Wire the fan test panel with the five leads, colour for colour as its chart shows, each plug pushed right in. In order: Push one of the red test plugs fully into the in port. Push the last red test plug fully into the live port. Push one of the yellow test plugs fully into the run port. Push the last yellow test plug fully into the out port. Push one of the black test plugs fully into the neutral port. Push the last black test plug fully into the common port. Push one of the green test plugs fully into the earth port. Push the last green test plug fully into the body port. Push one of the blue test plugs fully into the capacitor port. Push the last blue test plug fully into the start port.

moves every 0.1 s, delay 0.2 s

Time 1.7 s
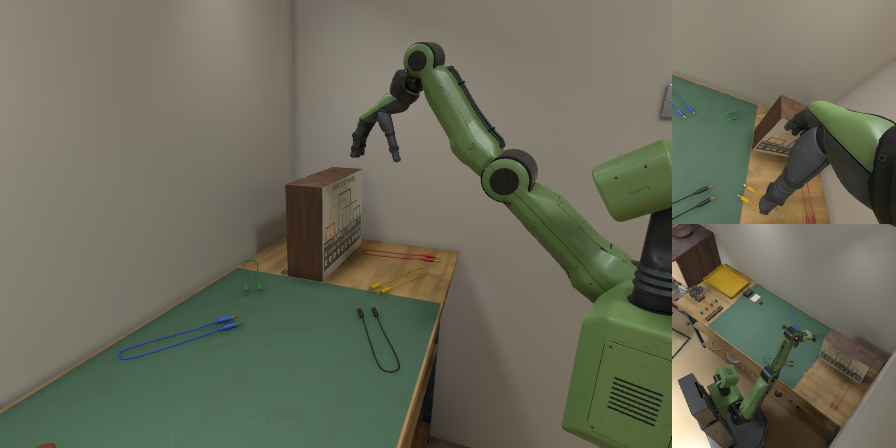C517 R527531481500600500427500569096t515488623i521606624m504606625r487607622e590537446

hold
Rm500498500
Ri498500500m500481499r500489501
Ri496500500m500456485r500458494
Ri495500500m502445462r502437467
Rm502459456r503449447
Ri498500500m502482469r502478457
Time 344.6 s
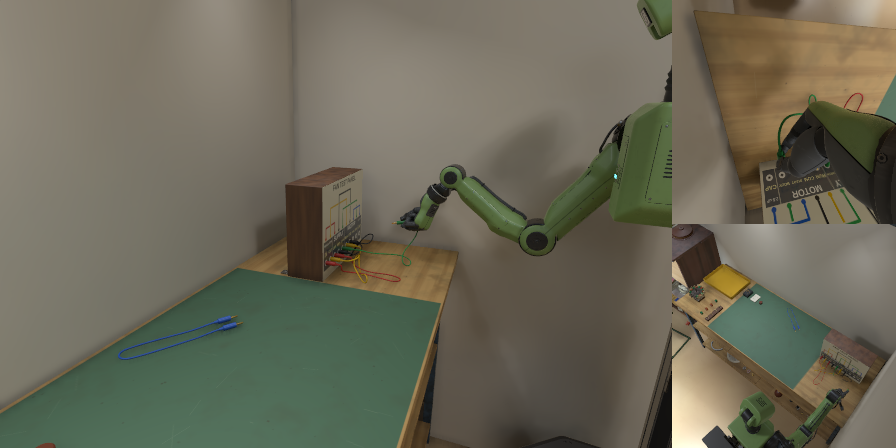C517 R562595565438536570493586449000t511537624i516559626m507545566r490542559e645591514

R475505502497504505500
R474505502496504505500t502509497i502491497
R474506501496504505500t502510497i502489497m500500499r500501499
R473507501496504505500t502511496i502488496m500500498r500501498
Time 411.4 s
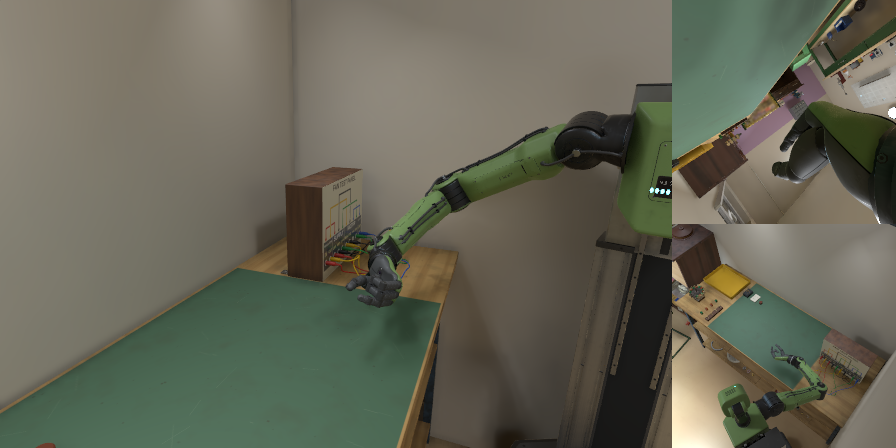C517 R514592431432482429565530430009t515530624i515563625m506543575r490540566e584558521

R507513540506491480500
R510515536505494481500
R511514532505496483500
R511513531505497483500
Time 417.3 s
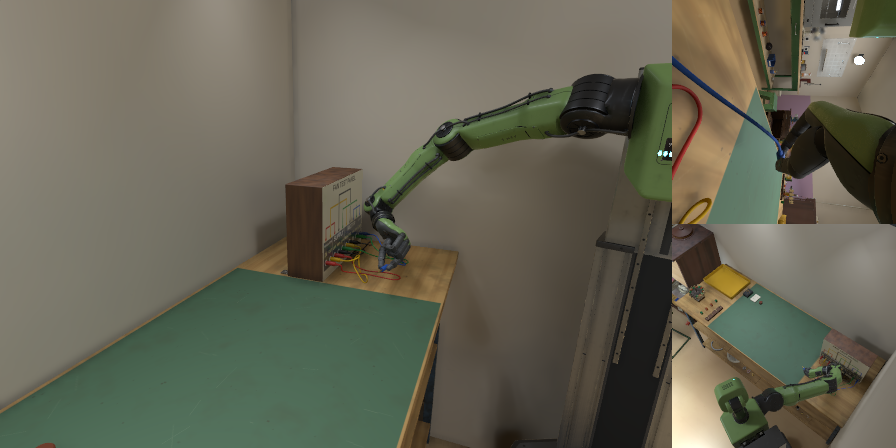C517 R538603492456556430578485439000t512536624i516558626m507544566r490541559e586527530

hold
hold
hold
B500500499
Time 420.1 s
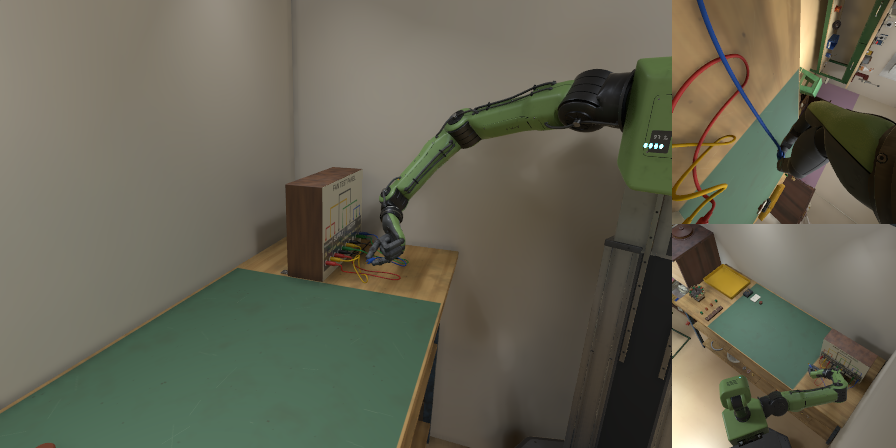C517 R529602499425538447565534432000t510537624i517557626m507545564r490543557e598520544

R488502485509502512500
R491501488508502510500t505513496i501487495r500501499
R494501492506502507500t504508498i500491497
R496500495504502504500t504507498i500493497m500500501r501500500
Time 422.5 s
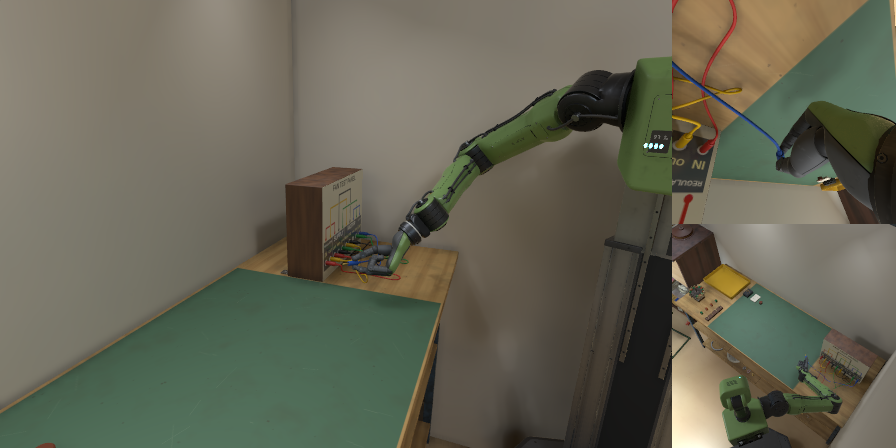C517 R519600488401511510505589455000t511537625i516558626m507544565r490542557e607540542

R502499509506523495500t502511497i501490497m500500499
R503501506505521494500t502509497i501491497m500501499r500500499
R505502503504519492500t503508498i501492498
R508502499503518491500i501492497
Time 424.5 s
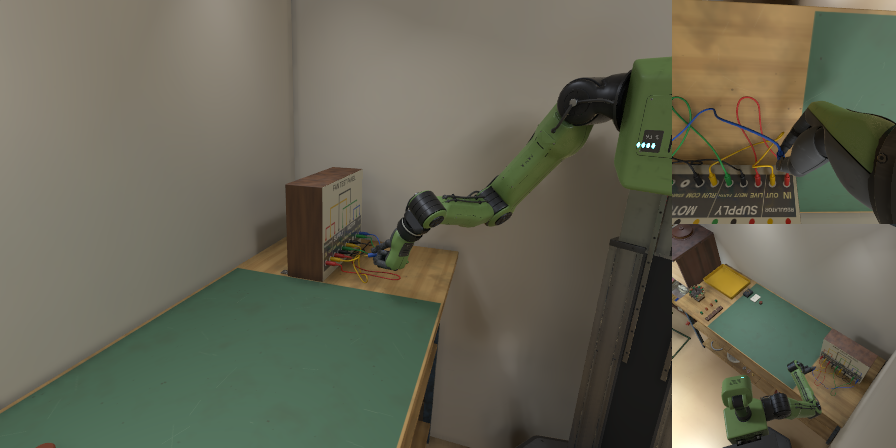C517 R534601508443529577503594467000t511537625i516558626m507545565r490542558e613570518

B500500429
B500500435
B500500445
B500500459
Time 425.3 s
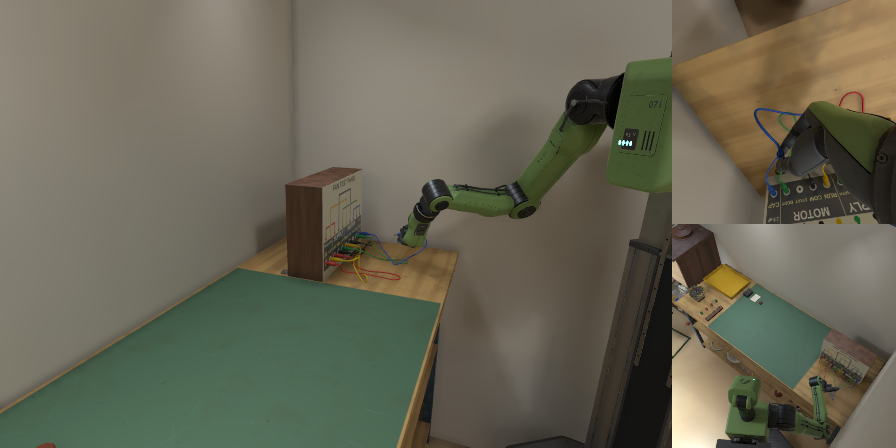C517 R560601550470529591493594468000t511537625i516558626m507545565r490542558e640570536

hold
R500500500
hold
hold
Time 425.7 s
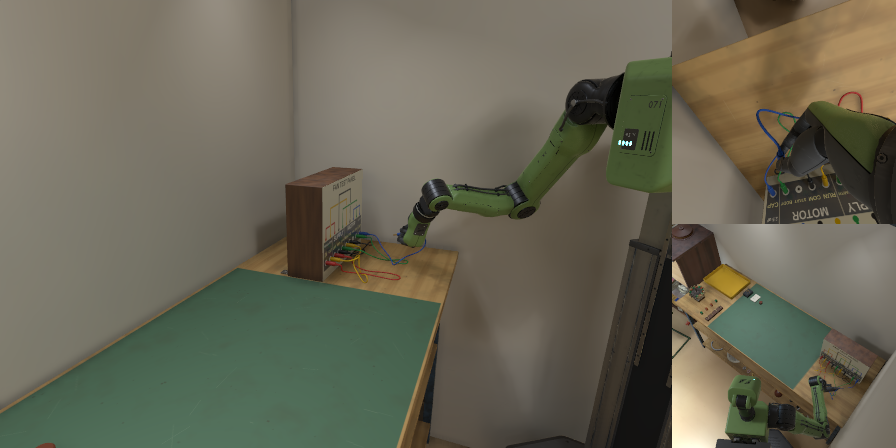C517 R559601549469529591493594468000t511537625i516558626m507545565r490542558e639570535

R498499492499497500500
R496498484498494500500
R494496476497491501500
R493495472497489501500
R492494469497487501500
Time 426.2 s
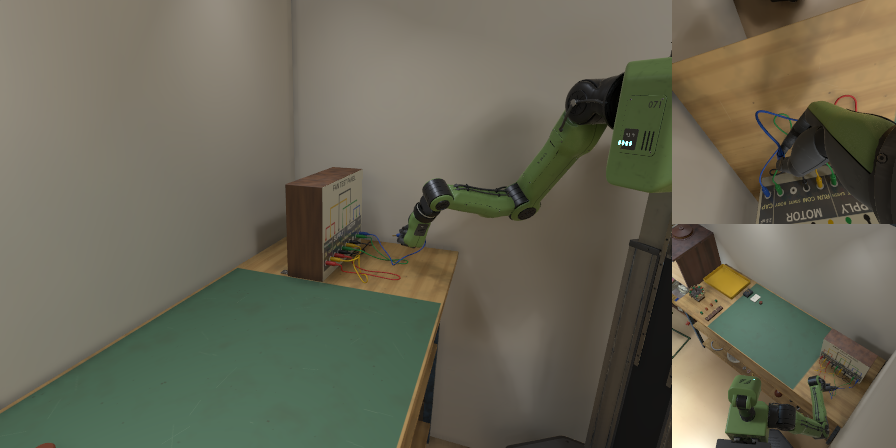C517 R558601546466530589494594466000t511537625i516558626m507545565r490542558e639571534

R492493468497487501500
R492492460496485502500
R492492452495482503500
R494495447494480503500
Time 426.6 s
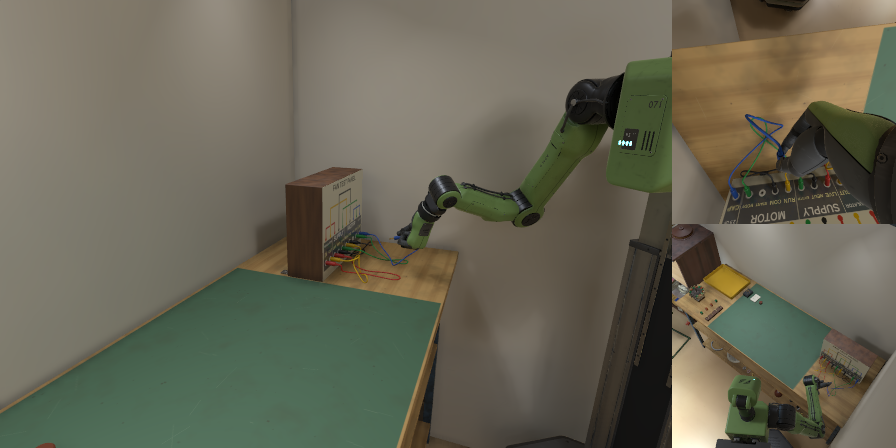C517 R554598534451534580499592461000t511537625i516558626m507545565r490542558e640575528

R495498448494481502500
R497501454495485501500
R498501462495487501500
R499501466496489501500
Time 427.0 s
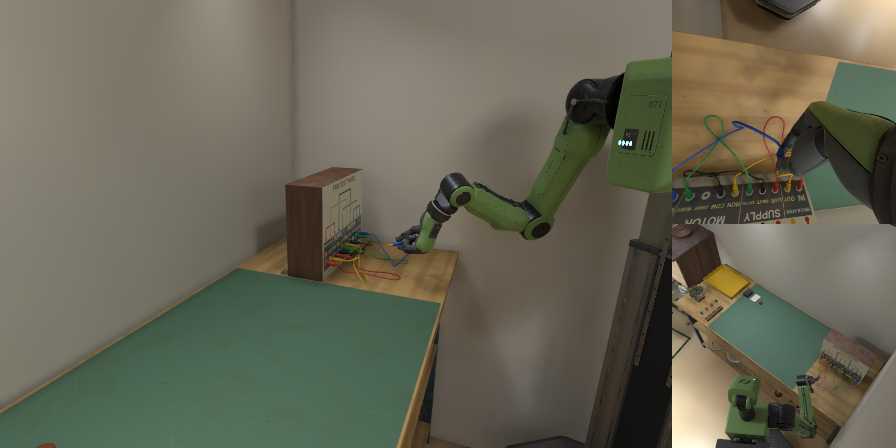C517 R551596513431537562507589455000t511537625i516558626m507545565r490542558e641581516

R499500469496490501500
R499499474497492502500
R499499481498494502500
R500500489
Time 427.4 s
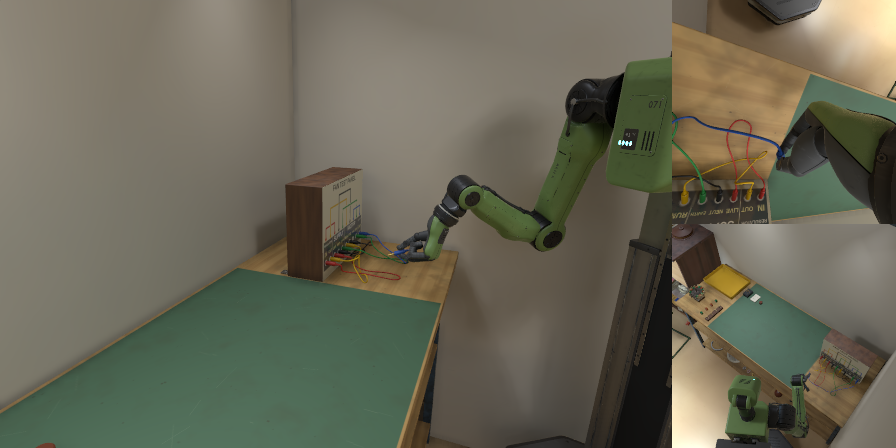C517 R549596496421539546514586451000t511537625i516558626m507545565r490542558e644585503

R500500496499499500500
hold
Rt503509497i501492498
hold
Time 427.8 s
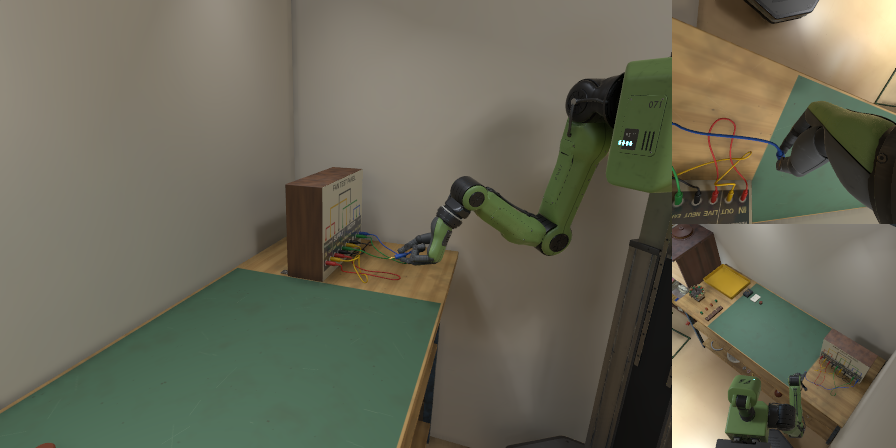C517 R549596492418539542515585450000t511537625i516558626m507545565r490542558e644585501

hold
B500500493
B500500482
B500500467
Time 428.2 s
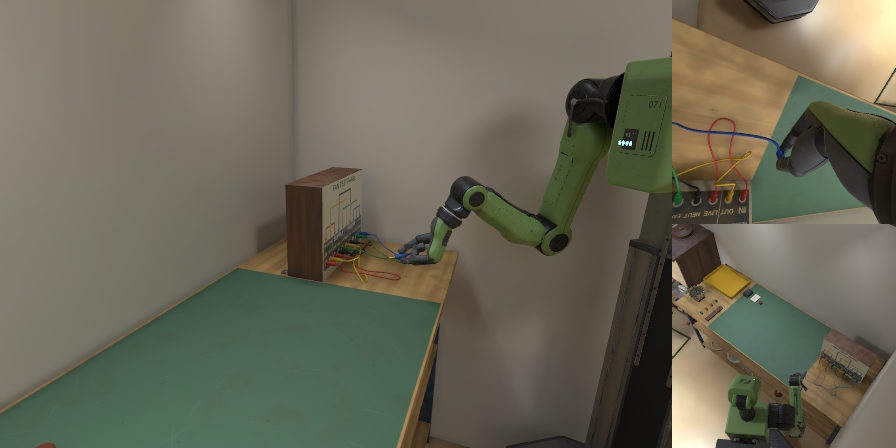C517 R549596492418539542515585450000t511538624i516559626m507545565r490542558e644585501

R501500501 B500500455
R501500501500500500500 B500500443
R501500501 B500500434
B500500427
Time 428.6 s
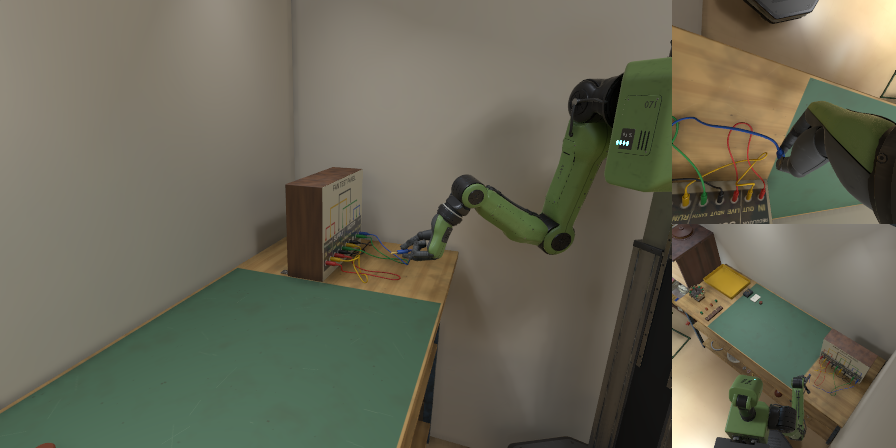C517 R553596503422539549511585449000t511538624i516559626m507545565r490542558e648585503

B500500422
B500500420
B500500420
B500500422
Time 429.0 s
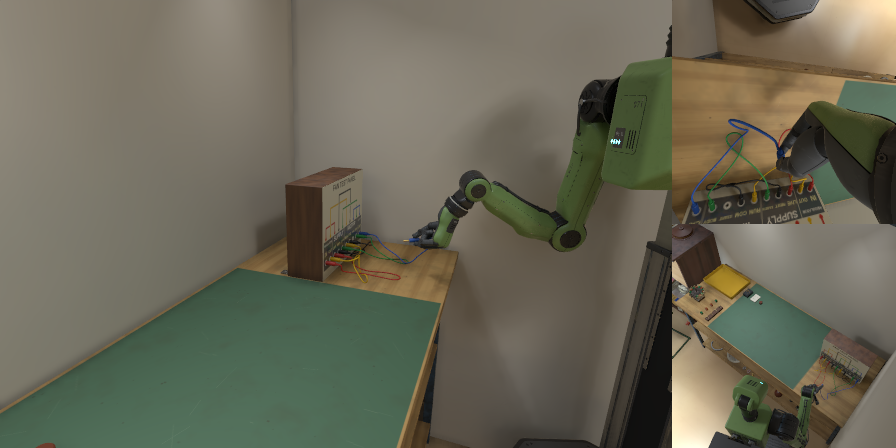C517 R566596527433539563500585448000t511538624i516559626m507545565r490542558e660585509

Rt502507498 B500500427
B500500434
B500500444
B500500455
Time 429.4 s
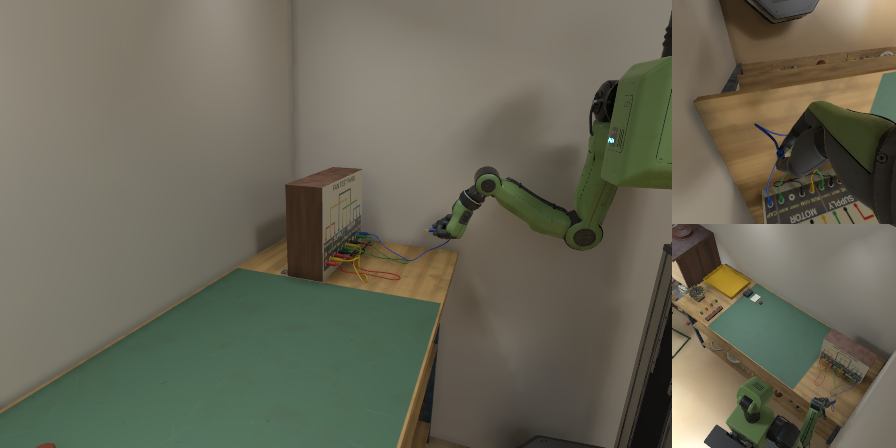C517 R587596550449539577489585449000t512537624i516559626m507545565r490542558e674585511

B500500467
B500500481
R499499500
hold
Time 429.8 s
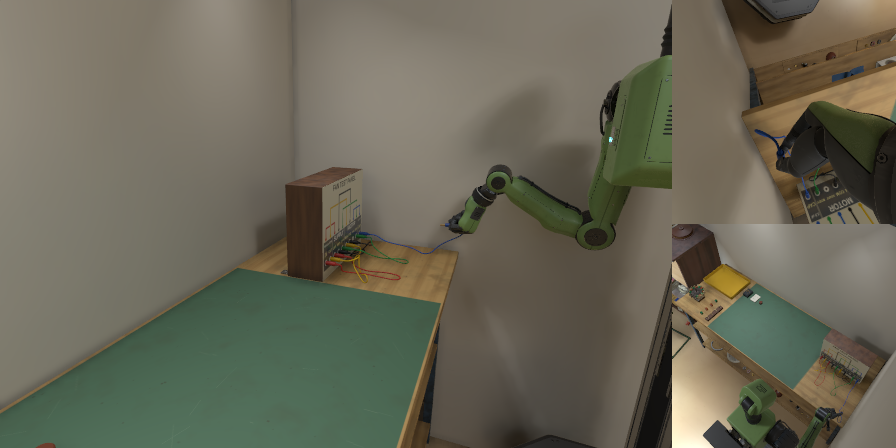C517 R602596562461539583482585451000t511537624i516558626m507545565r490542558e683585511

R499500500
hold
hold
R495500500500500501500
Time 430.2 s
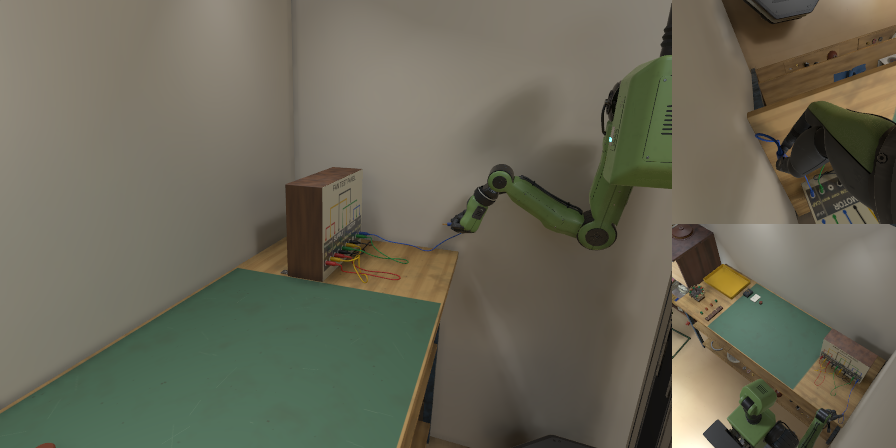C517 R602596562461539583481585451000t511537624i516558626m507545565r490542558e683585511

R490500500
R486500500499500502500
R486500501
R487501500499499502500
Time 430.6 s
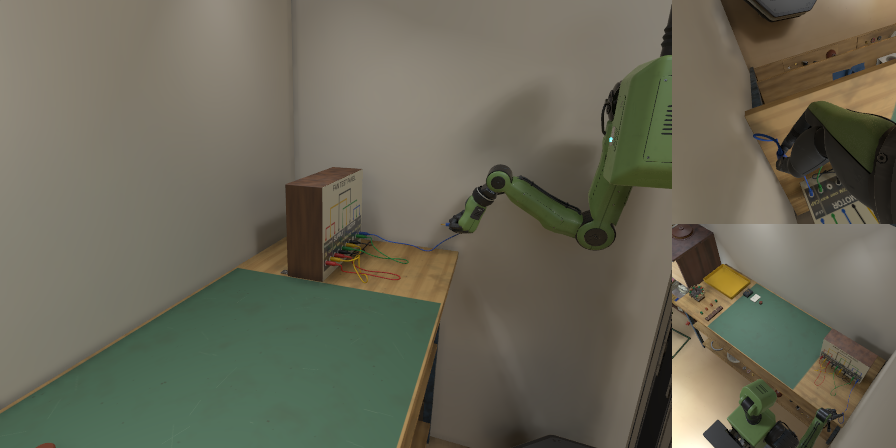C517 R600596563460539583481585451000t511537624i516558626m507545565r490542558e681585511

R487500500
R487500499499499502500m500499501r500499501
R486500500t502507498
R487500500499499502500
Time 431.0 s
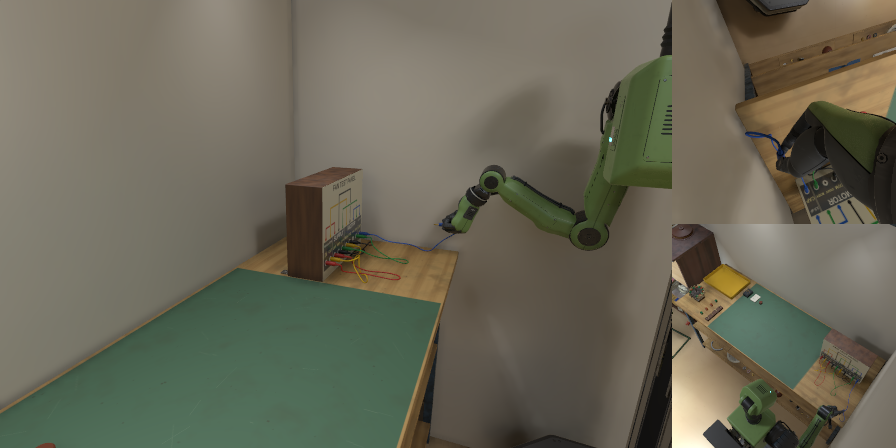C517 R595597563459539582479584450000t511537624i516558626m507545565r490542558e677585511

R487500499
R487499499499499502500
R487499499499499502500
R487499499499499502500
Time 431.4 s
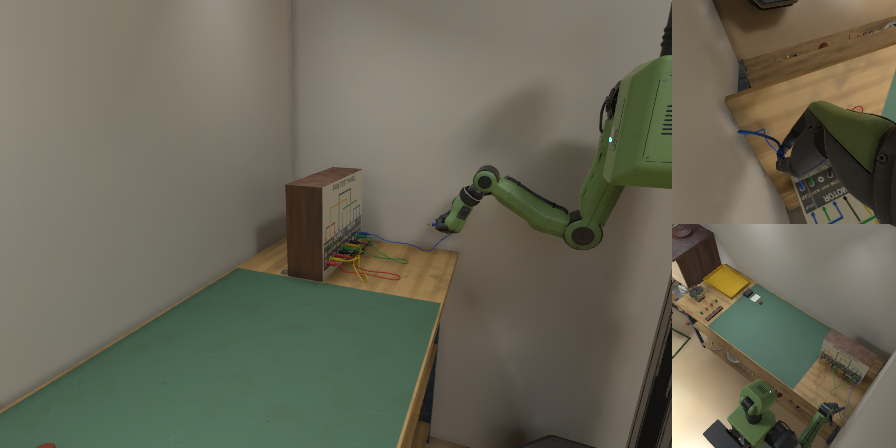C517 R589597563457539581477583448000t511537624i516558626m507544566r490541559e671585510

R487499499499499502500
R487499499499499502500
R487499499
R487499499499499502500
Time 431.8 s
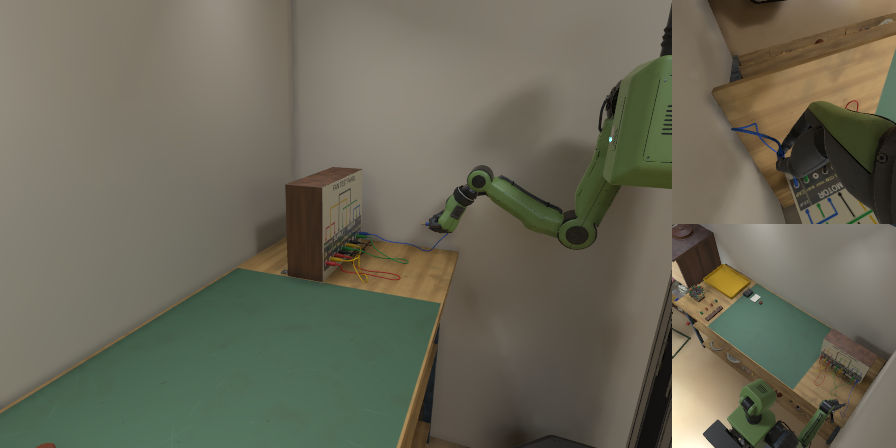C517 R584596563455539581476582447000t511537624i516558626m507544566r490541559e668584510

R487499498
R487499498499499502500
R487499499
R487500499499499501500
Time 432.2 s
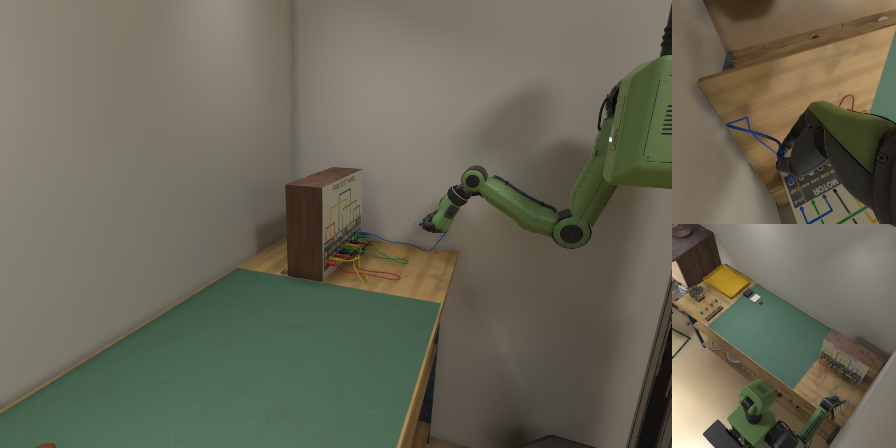C517 R579596562453539580475580446000t511537624i516558626m507544566r490541559e664584509

R487499499499499501500
R487499498500498502500
R487499498
R487499498499499501500
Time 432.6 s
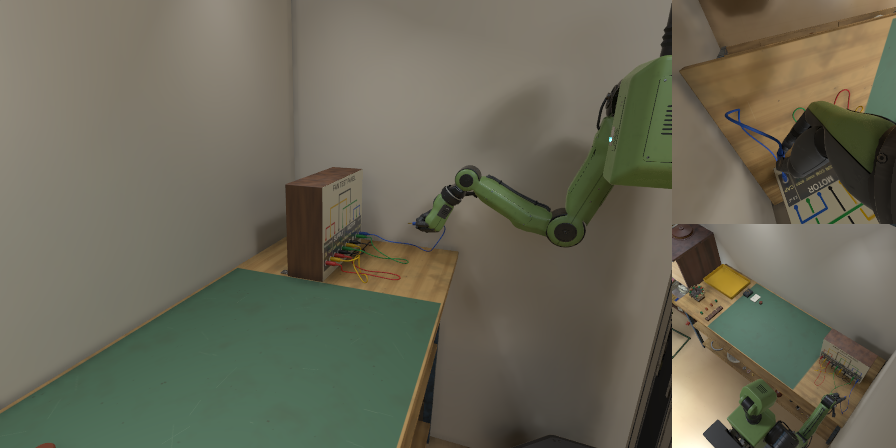C517 R573596562452539579474579445000t511537624i516558626m507544566r490541559e659583509

R486499499499499501500
R487500499
R487500499500499501500
R487499498499499501500
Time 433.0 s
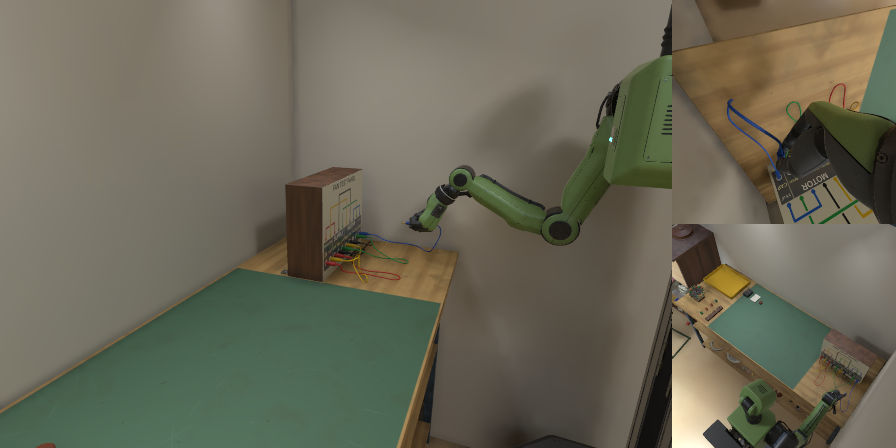C517 R568595562450538578473579444000t511537624i516558626m507544566r490541559e655581509

R487500498499499501500
R487499498500498501500
R487500499
R484500498499498501500
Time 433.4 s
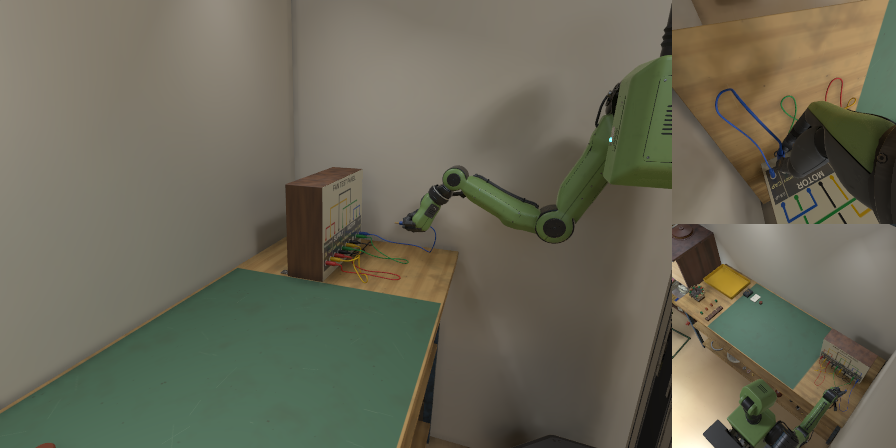C517 R562595561448538577473578443000t511537624i516558626m507544566r490541559e651580509

R480499497499498501500
R475498496499497501500
R472499496499497501500
R471503497499497501500
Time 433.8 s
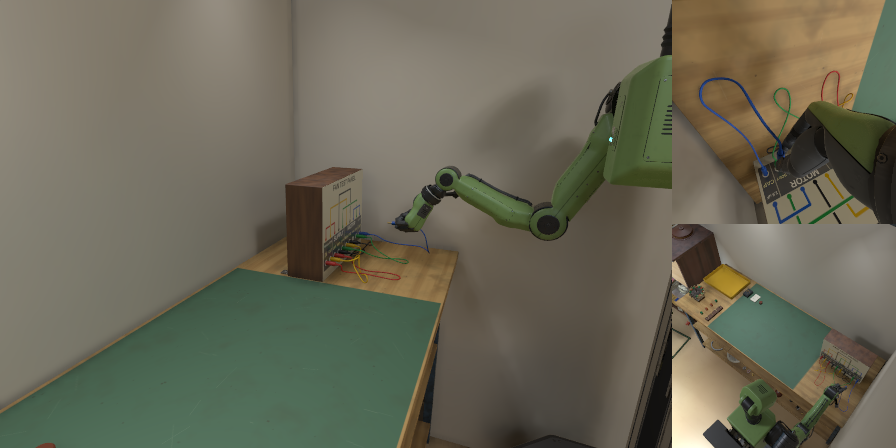C517 R556595561446538575474577442000t511537624i516558626m507544566r490541559e647578509

R471508499500497501500
R472512502
R475515505t501508498i502490497
R480512506t501509497i502489496m500501499r500501499
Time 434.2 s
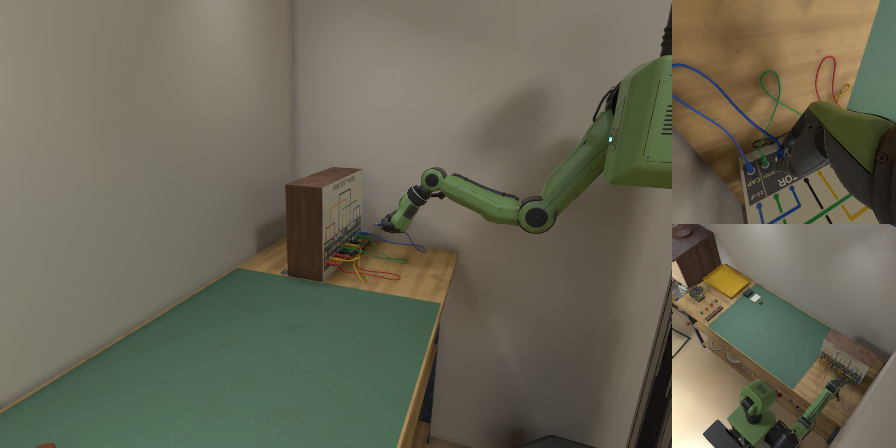C517 R544596560443538573475577441000t511537624i516558626m507544566r490541559e638573510

R485507505t501511497i502488496m500501498r500501498
R492502502499501500500t502512496i501488496
Rt503509497i501492497
R500500499500500500500t503507498i501494498
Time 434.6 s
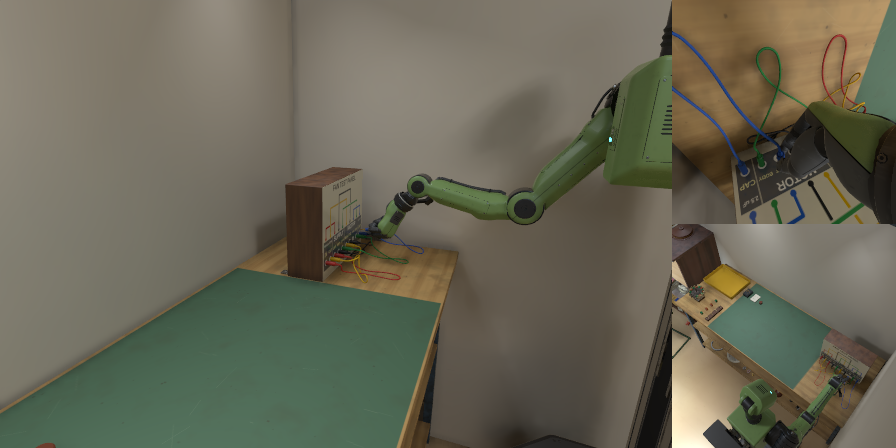C517 R535601563442537572475577441000t510537624i516557626m507545565r490542558e632568513

Ri501493498m500499501r500500501
hold
Rm500500502r500500502
R498501500501500501500
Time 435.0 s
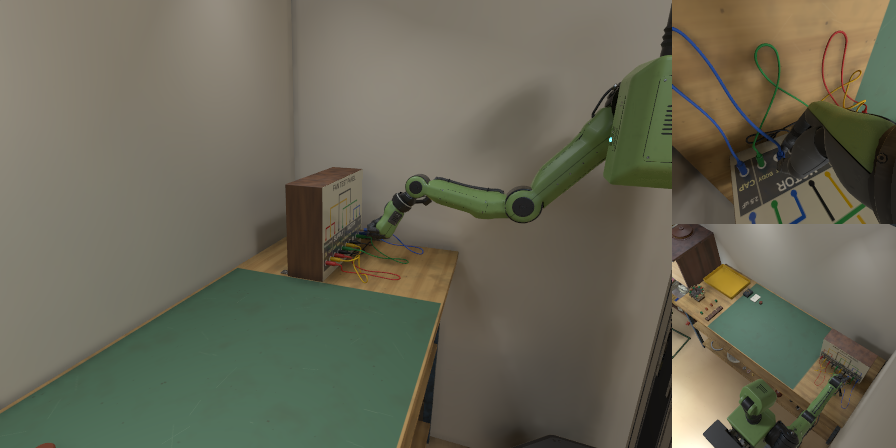C517 R535601563442538572475576440000t510536624i516557626m507545564r490542557e631568513

R496504501502499502500
R494508502502499502500
R494510502502499502500
R495512501502499501500
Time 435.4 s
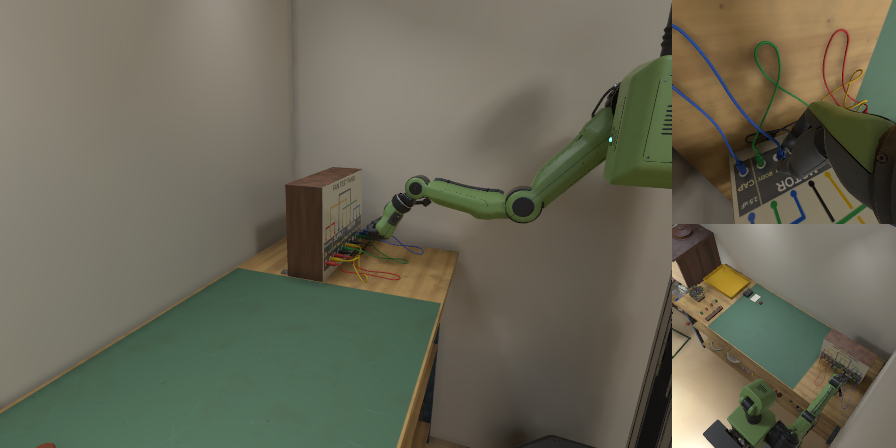C517 R534602563442536573474577441000t510536624i516557626m507545566r490542559e631568513

R497514500
R498513500
R499511500
R499506500t505507498r500499500
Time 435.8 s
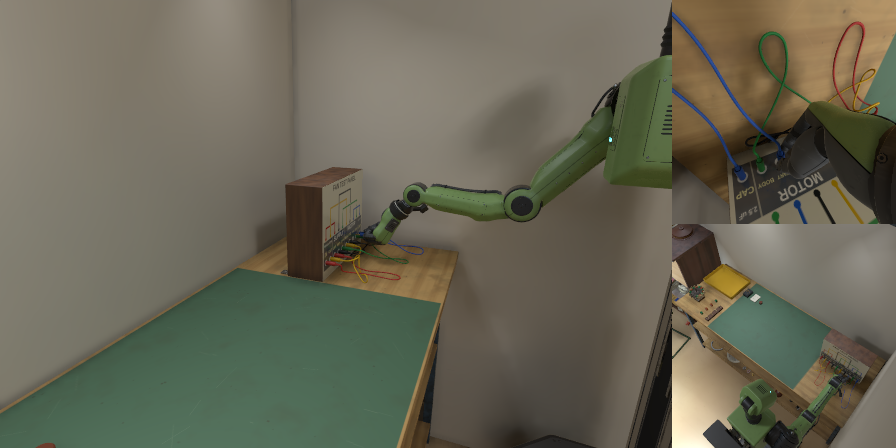C517 R532607563440534573474577442000t510536624i516557626m507545566r490542559e630567513

hold
hold
hold
R500500500
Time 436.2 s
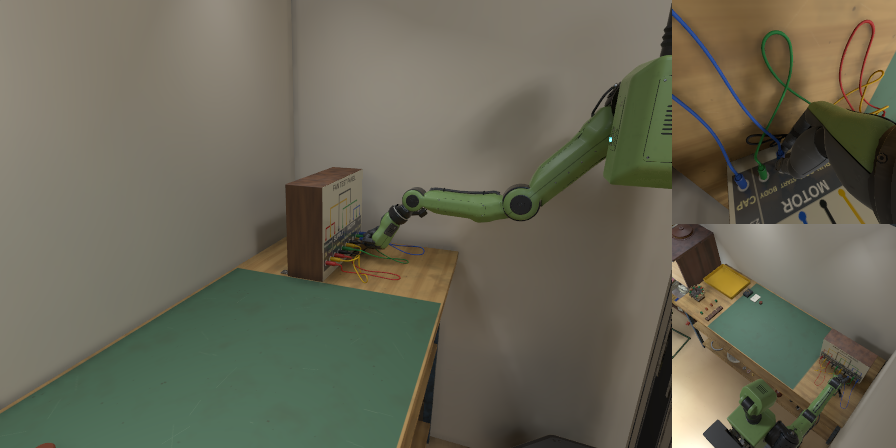C517 R531610564440534573474578443000t512536624i516557626m507545566r490542559e630567514

hold
R499501500
R498501499500499499500
R498501499500499498500
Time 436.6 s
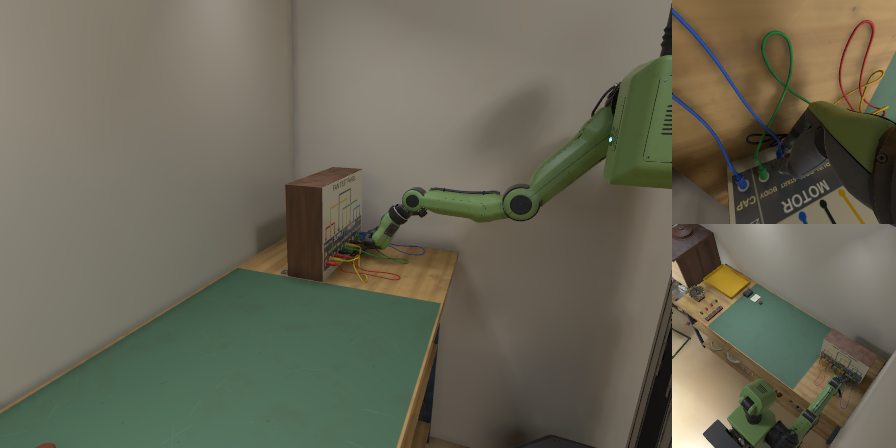C517 R531610564440534573474578443000t513536624i516557626m507545566r490542559e630567514

R498500499
R499501500500499499500
hold
R500500500
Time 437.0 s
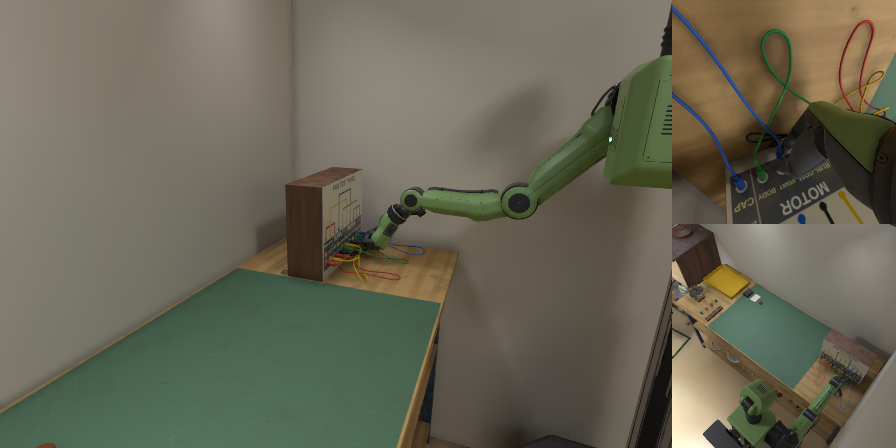C517 R530610563440535572476578442000t513536624i516557626m507545566r490542559e629565514

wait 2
R498500500500500499500
R497499501
R496499502500500499500
R496500502
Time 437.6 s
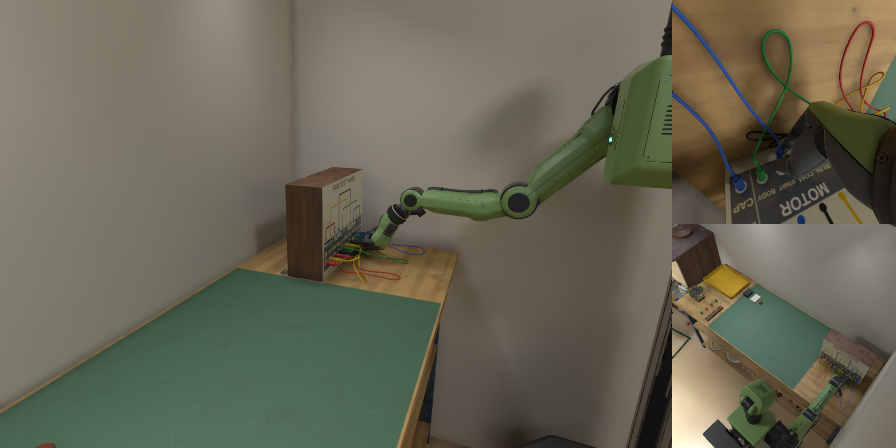C517 R530610563440536571477578442000t513536624i516557626m507545566r490542559e628564514

R496499502
R496499501t502509498i501492497
Rt503510498i502490497m500500499r500501499
Rt503511497i502489496m500500498
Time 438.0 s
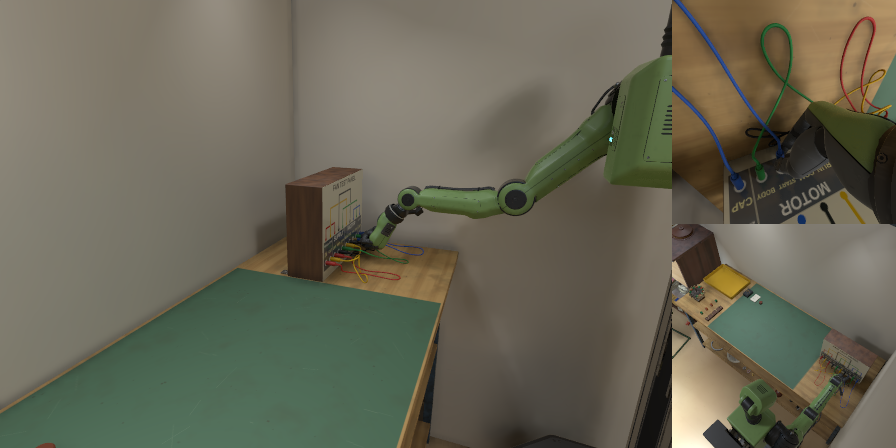C517 R529610564440536571478578442000t513536624i516557626m507545566r490542559e626563515

Rt502512496i502488496r500501498
Rt502514495i502486495m500500498
Rt502515495i502485495
Rt503518494i503482493
